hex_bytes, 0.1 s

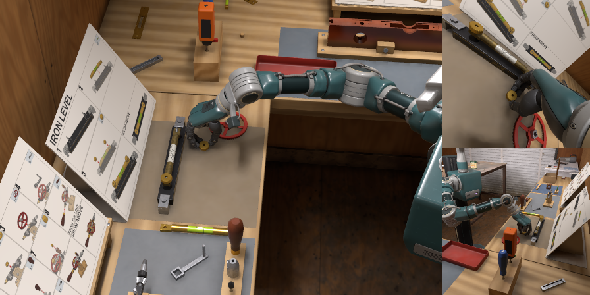R -64 1408 1313, 0 100 0, -99 0 11, 17, tips 13 31 124, 24 66 125, 7 59 124, -10 43 56, -22 42 51. Base. Camera 1426, -1 74 68, 100 1 0

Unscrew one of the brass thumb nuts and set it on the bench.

8017FB7F77EE7F17E4D7A7F47CB80D80D82780080280D7FF800800800800800800800800800
